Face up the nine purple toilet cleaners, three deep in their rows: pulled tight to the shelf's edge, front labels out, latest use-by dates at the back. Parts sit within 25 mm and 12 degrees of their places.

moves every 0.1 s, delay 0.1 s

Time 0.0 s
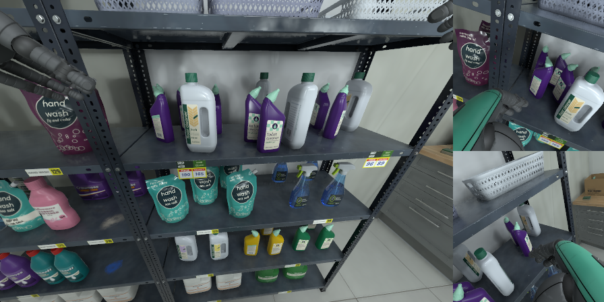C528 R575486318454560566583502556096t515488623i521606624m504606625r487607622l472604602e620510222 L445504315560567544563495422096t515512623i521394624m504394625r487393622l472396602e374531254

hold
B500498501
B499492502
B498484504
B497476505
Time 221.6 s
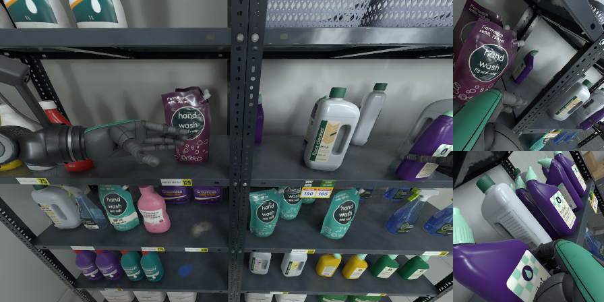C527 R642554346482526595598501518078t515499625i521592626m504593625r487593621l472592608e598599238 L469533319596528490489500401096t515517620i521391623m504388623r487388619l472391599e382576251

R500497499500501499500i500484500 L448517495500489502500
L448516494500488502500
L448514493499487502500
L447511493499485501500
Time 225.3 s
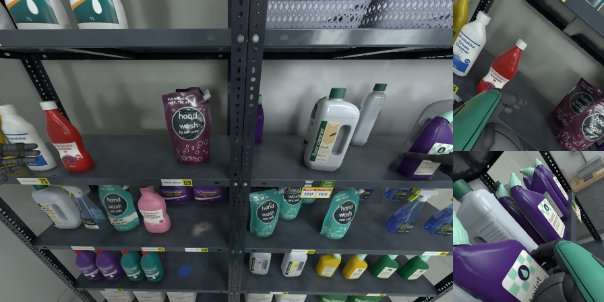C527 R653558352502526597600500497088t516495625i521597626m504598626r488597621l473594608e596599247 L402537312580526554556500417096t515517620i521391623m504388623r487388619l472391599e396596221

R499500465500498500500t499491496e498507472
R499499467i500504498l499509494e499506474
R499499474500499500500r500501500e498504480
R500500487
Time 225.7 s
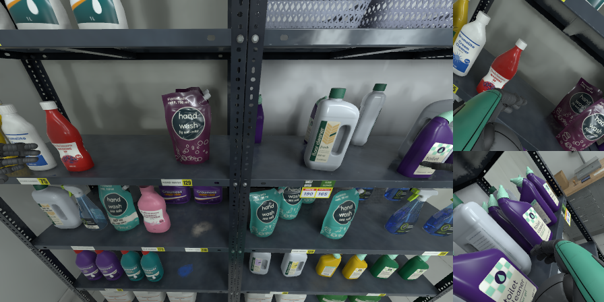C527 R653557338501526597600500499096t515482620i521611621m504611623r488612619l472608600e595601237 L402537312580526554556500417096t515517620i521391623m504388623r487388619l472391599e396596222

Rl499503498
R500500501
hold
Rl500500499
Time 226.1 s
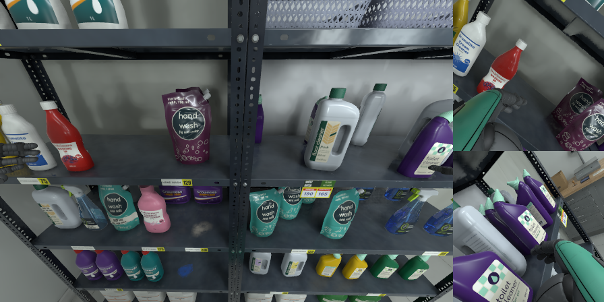C527 R653557335500526597600500500096t515483620i521611622m504612623r488612619l472609599e595602234 L402537312580526554556500417096t515517620i521391623m504388623r487388619l472391599e396596222

B500495500
B500487500
B500477500
Rl499502499 B500468500
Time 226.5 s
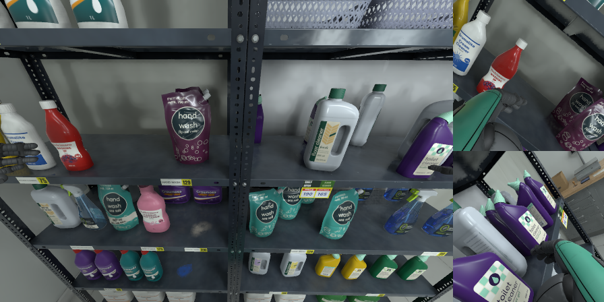C527 R653557335500526597600500500096t515483620i521611622m504612623r488612619l473607601e596602234 L402537312580525554556500417096t515517620i521391623m504388623r487388619l472391599e397596222

B500460500
B500454499
Rl500502499 B500451499
B500450500
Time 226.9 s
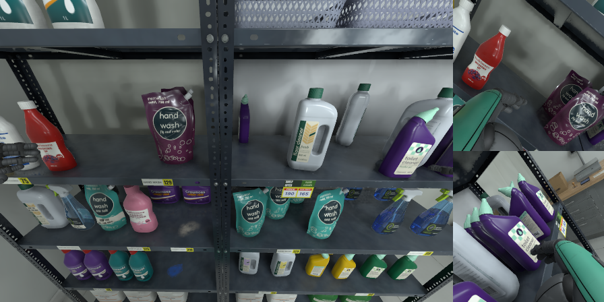C527 R653557335500526597600500499096t515483620i521611622m504612623r488612619l472608600e595602234 L402537312580526554556500417096t515517620i521391623m504388623r487388619l472391599e396596222

B501450500
B501453500
B500457499
B500463500
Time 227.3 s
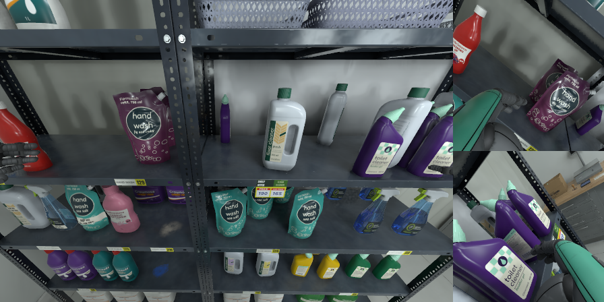C527 R653557335500526597600500500096t515483620i521611622m504612623r488612619l472608599e594602234 L402536312580526554556500417096t515517620i521391623m504388623r487388619l472391599e395596222

B500471500
B500480500
B500490499
hold
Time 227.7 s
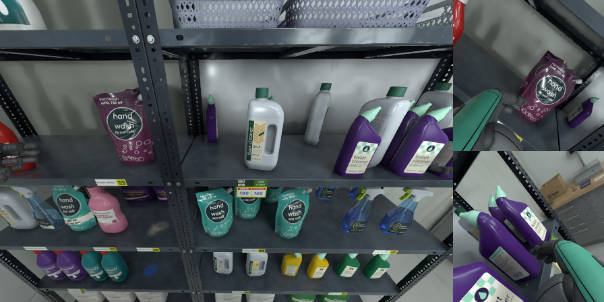C527 R652558335500526597600501500096t515483620i521611622m504612623r488612619l472608599e593602234 L402536312580526554556500417096t515517620i521391623m504388623r487388619l472391599e394596222

hold
hold
hold
hold
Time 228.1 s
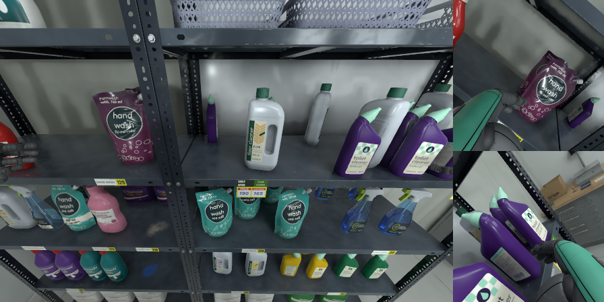C527 R653557335500526597600500500096t515483620i521611622m504612623r488612619l472608599e596602234 L402537312580526554556500417096t515517620i521391623m504388623r487388619l472391599e396596222

hold
hold
hold
R500499500
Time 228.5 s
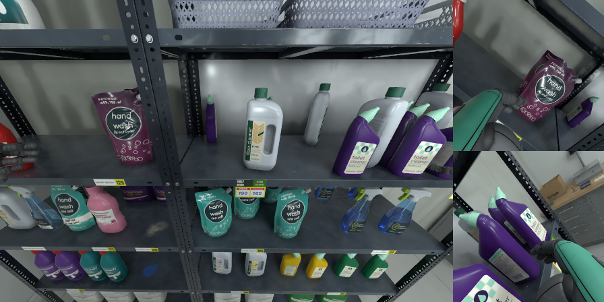C527 R653558335500526597600501500096t515483620i521611622m504612623r488612619l472608599e594602234 L402536312580526554556500417096t515517620i521391623m504388623r487388619l472391599e395596222

R511499501
R525499502
R537500503500499500500
R546501503
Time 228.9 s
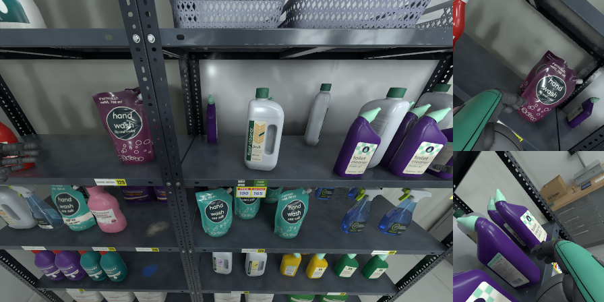C527 R658557335500526597600500500096t515483620i521611622m504612623r488612619l472608600e597600235 L402537312580526554556500417096t515517620i521391623m504388623r487388619l472391599e396596222

R550499503e524479504
R550499504e524476504
R546499504500500500500
R540499505
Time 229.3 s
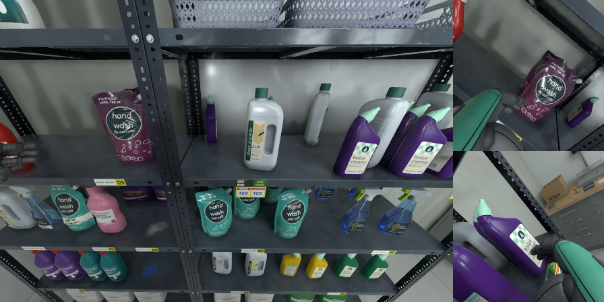C527 R678557337499526597600500501096t515483620i521611622m504612623r488612619l472608600e606592237 L402537312580526554556500417096t515517620i521391623m504388623r487388619l472391599e395596222

R531500505500500499500
R523500505
R512500503
R504500501
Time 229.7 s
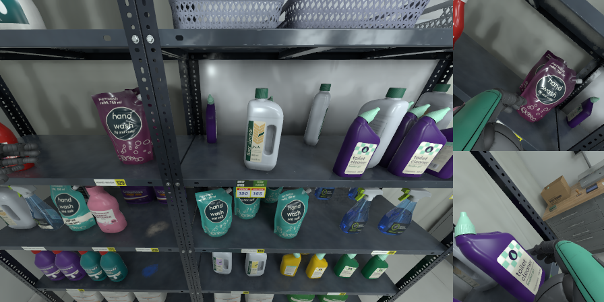C527 R692557339498526597600500502096t515483620i521611622m504612623r488612619l472608600e613584240 L402537312580526554556500417096t515517620i521391623m504388623r487388619l472391599e396596222

hold
hold
R512499504
R523500510500499501500
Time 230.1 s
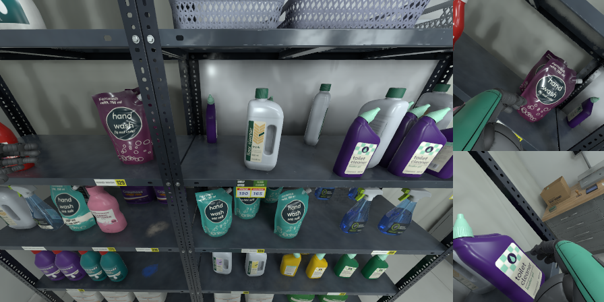C527 R693558340498526597600499502096t515483620i521611622m504612623r488612619l472608600e613583241 L402537312580526554556500417096t515517620i521391623m504388623r487388619l472391599e396596222

R524500518
R518500524
R509499524
R502499519
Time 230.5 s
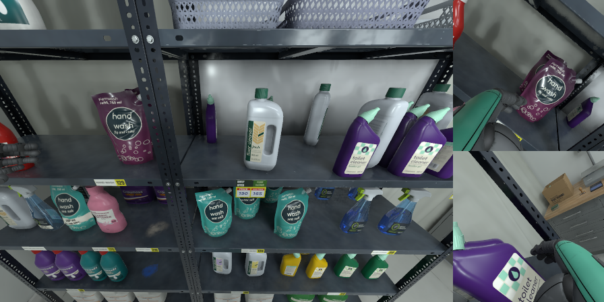C527 R702558348497526597600500503096t515483620i521611622m504612623r488612619l472608600e617573247 L402537312580526554556500417096t515517620i521391623m504388623r487388619l472391599e395596222

R499499511
R500499504
hold
hold
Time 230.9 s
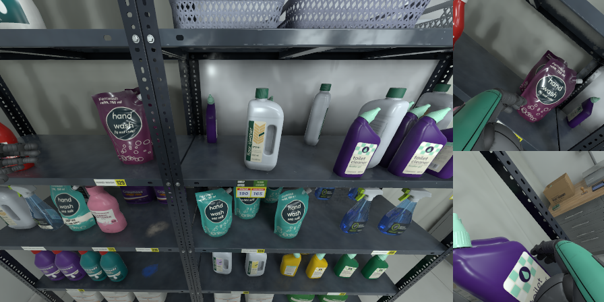C527 R702557352497526596600500503096t515483620i521611622m504612623r488612619l472608600e618570251 L402537312580526554556500417096t515517620i521391623m504388623r487388619l472391599e396596222

hold
hold
hold
R500501501
hold
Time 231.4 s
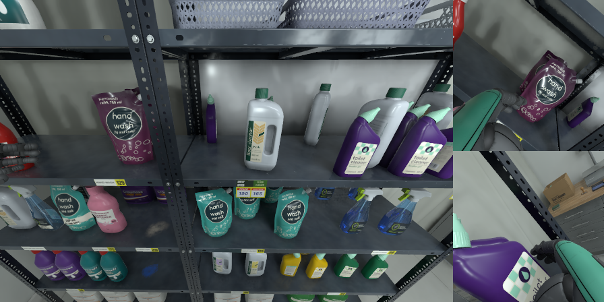C527 R702557352497526596600500503096t515483620i521611622m504612623r488612619l472608600e618570252 L402537312580526554556500417096t515517620i521391623m504388623r487388619l472391599e396596222

R500500500
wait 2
R500500501501500500500t500505503i500493503m500494503r500494503l500493505
Rt500510505i500488504m500488503r500488503l500488507
R500500501t500512504i500488503m500488502r500488502l500489506
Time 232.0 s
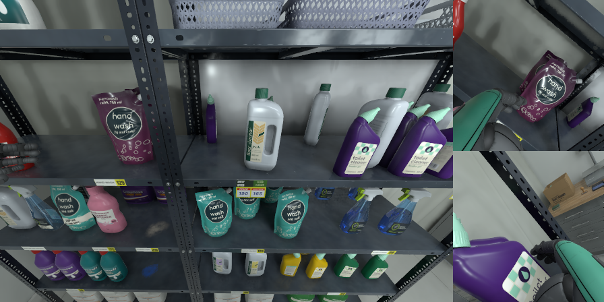C527 R702558352497526597600500503096t515483621i521610622m504611623r488611620l472607601e618570252 L402537312580526554556500417096t515517620i521391623m504388623r487388619l472391599e396596222

R500499501t500512502i500492501m500489500r500489500l500491504
Rt499510501i500491500m500488500r500489500l500496502
Rt499503500i500490500m500489500r500489500
R500500500t500499500i500494500m500499500r500495500l500496501
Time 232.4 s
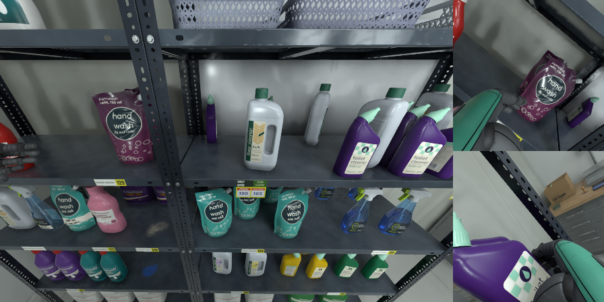C527 R702558353497525597600500503084t515496624i521596625m504595625r488595621l472594608e618570252 L402537312580526554556500417096t515517620i521391623m504388623r487388619l472391599e396596222

Rt500508501i500499501m500499500r499500500l500497501
Rt500523502i500496501m500499500r500499500
Rt501534500i500489501m500493500r500498500
Rt501533500i500485501m500491500
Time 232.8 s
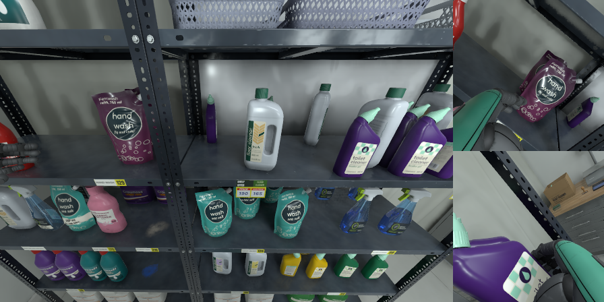C527 R702558353497525597600500503081t515497624i521593626m504593625r487593621l473591608e618570252 L402537312580526554556500417096t515517620i521391623m504388623r487388619l472391599e396596222

Ri500484500r500495500
Rm500490499
R501499500
R500496500r500495501
R500493499
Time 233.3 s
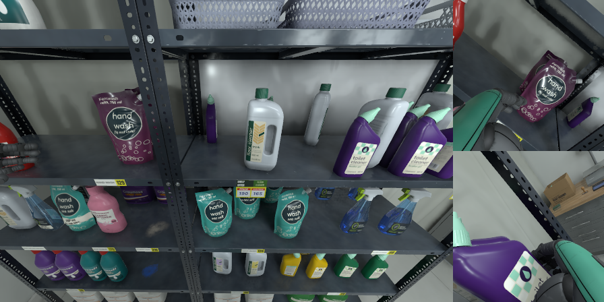C527 R702558353497525597600500503078t515499625i521592625m504593625r487593621l472591609e618570252 L402537312580526554556500417096t515517620i521391623m504388623r487388619l472391599e396596222

R496488492500499500500
R490483483
R483479476
R479476473e499514476
